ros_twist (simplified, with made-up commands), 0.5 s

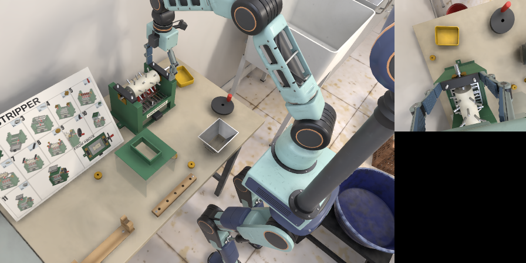R 598 22 925, 0 0 -100, -100 1 0, 108. Base. Camera -7 683 1749, 31 -52 -80, -75 -64 13

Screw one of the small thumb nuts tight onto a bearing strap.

twist: {linear: {x: -0.017, y: 0.066, z: 0.150}, angular: {x: 0.00, y: -0.01, z: 0.26}}
gripper: {position: 0.050}
cmd_vel: {linear: {x: 0.000, y: 0.000}, angular: {z: 0.000}}
